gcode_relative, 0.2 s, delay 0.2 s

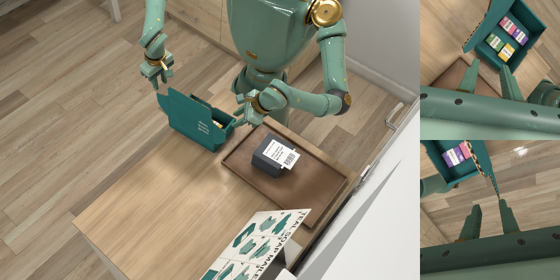R 610 -91 1026, -4 -2 -100, 100 -7 -4, 30. L 544 205 1001, 21 -51 -84, -84 -53 11, 35. Base. Camera 1219 616 2061, -43 -34 -84, -64 77 2

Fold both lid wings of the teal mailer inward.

T1 G91 G1 X0.2 Y0.3 Z-0.5 A0.3 B-0.2 C0.5 S29.9
T2 G91 G1 X15.8 Y3.3 Z-0.5 A-1.7 B-2.5 C-6.3 S29.7
